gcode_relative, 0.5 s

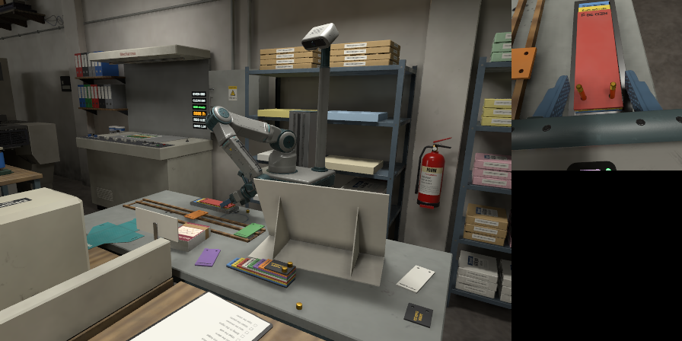R 396 -82 38, 8 -83 -55, -100 -9 0, 68. Base. Camera 1503 926 539, -77 -59 -23, -61 79 1

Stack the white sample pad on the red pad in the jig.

G91 G1 X0.3 Y2.2 Z13.8 A-0.1 B0.0 C0.2 S67.7
